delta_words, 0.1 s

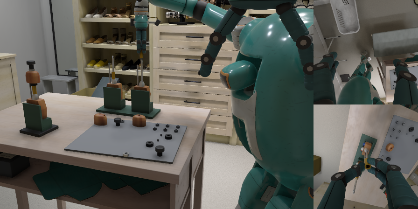R -67 168 1303, -1 100 1, 5 1 -100, 3, tips 0 -9 145, 12 11 147, -12 11 146. L 142 85 417, 1 100 0, -87 1 49, 126, tips 0 75 145, 12 -74 147, -12 -74 147. Base. Camera 466, 0 31 95, 100 0 0

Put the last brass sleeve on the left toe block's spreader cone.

R down 13 close 3t500510495i500491496m500493497 L right 0 B500500500
